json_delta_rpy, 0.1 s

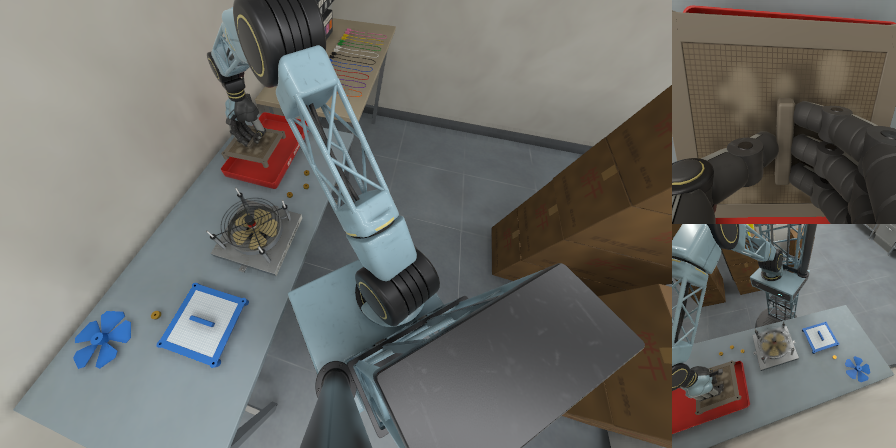R 854 154 161, 1 3 -100, 67 74 3, 8, tips 0 -16 175, 30 15 178, 0 15 178, -30 15 178. Camera 0 175 805, 44 -21 -87, -43 -90 0

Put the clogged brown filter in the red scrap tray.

{"arm": {"position": {"x": 0.4, "y": 0.2, "z": -22.4}, "grip": 0.00}}
